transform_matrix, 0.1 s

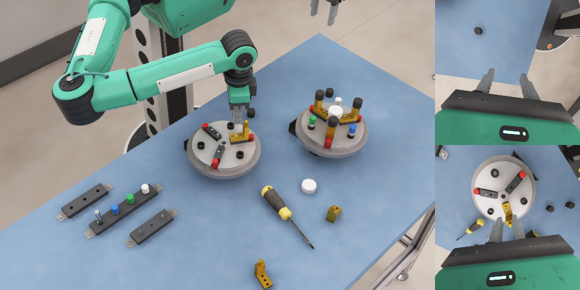R 513 -219 171, 0 0 -100, -80 60 0, 20. L 394 238 198, 0 0 -100, -100 0 0, 56. Base. Camera 1193 -872 1116, -50 43 -75, 66 75 0
right matrix: -0.601 -0.799 0.003 0.513 -0.799 0.601 0.001 -0.219 -0.002 -0.002 -1.000 0.171; gripper: 0.020
left matrix: 0.003 -1.000 0.003 0.394 -1.000 -0.003 0.000 0.238 0.000 -0.003 -1.000 0.198; gripper: 0.056
base: 0.000 0.000 0.000

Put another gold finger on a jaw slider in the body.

right matrix: -0.601 -0.800 0.000 0.513 -0.800 0.601 0.000 -0.219 0.000 0.000 -1.000 0.182
